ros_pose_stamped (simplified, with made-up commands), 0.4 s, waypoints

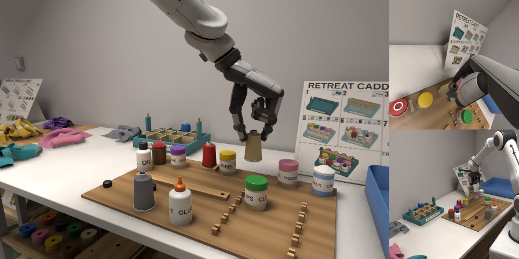R 616 -473 136, 0 0 -100, 50 -87 0, 17, tips 21 38 176, 22 92 178, 10 62 92, -14 58 82, -31 59 74. Base. Camera -17 -573 298, 89 38 -23, 39 -92 -1
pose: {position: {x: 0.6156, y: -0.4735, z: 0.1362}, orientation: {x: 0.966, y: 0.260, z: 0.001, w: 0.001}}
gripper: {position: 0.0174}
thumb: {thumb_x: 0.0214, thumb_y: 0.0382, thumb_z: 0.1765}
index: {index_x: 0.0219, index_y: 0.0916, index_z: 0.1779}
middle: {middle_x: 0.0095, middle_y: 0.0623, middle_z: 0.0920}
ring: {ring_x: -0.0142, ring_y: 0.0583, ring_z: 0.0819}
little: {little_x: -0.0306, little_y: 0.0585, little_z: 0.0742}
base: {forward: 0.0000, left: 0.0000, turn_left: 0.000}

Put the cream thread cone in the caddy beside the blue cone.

pose: {position: {x: 0.6671, y: -0.4043, z: 0.1774}, orientation: {x: 0.961, y: 0.275, z: -0.001, w: -0.003}}
gripper: {position: 0.0033}
thumb: {thumb_x: 0.0232, thumb_y: 0.0558, thumb_z: 0.1724}
index: {index_x: 0.0242, index_y: 0.0747, index_z: 0.1732}
middle: {middle_x: 0.0095, middle_y: 0.0643, middle_z: 0.0893}
ring: {ring_x: -0.0143, ring_y: 0.0604, ring_z: 0.0795}
little: {little_x: -0.0302, little_y: 0.0588, little_z: 0.0731}
base: {forward: -0.0001, left: -0.0002, turn_left: 0.000}
